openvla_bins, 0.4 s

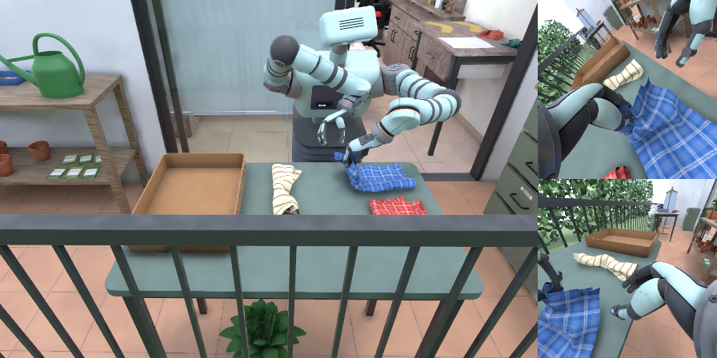R 209 -120 1106, 4 99 -15, -100 4 -2, 35, tips 12 15 105, 18 63 106, 3 63 105. L 256 -45 1014, 2 73 69, 100 -4 1, 0, tips 10 -42 101, 17 -48 105, 3 -49 105. Base. Camera 1468, -2 -81 -59

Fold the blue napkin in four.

128 128 128 128 128 128 111 128 128 128 128 128 128 128 128 128 148 122 124 137 128 128 0 128 128 128 128 128 128 128 128 128 128 128 128
